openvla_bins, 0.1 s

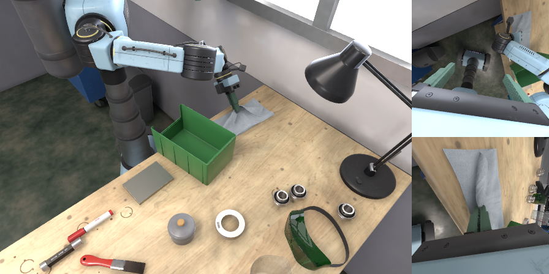R 119 -115 1130, 38 90 20, 44 1 -90, 2. L -35 -501 971, 0 66 76, 15 75 -65, 110. Camera 804, 0 -66 -76

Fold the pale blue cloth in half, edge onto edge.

125 125 130 128 128 128 11 128 128 128 128 128 128 255
